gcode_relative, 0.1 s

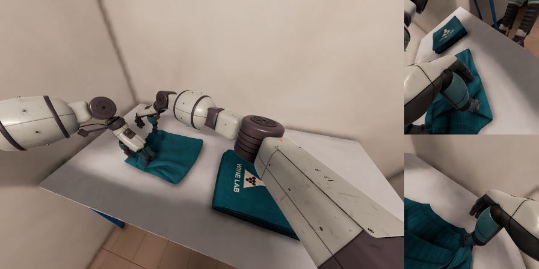R 782 419 51, 3 20 -98, 15 97 20, 61, tips 21 17 153, 30 98 155, 6 98 154. L 564 362 54, 2 13 -99, 16 98 13, 66, tips 21 -15 153, 30 -101 155, 6 -101 155. Base. Head 9 43. Camera 229 12 560, 72 11 -68, 15 -99 0

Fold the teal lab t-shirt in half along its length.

T1 G91 G1 X0.0 Y0.0 Z0.0 A0.0 B0.0 C0.0 S60.5
T2 G91 G1 X1.0 Y3.8 Z1.2 A1.0 B0.1 C0.5 S66.0
